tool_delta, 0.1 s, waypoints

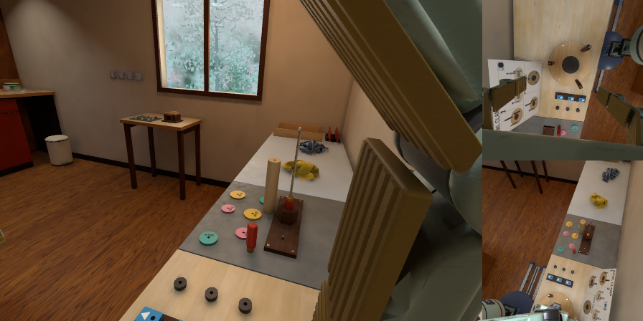R -58 107 72, 0 100 0, -95 0 30, 176. Base. Camera 516, 2 36 93, 100 -5 0

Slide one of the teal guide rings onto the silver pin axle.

hold
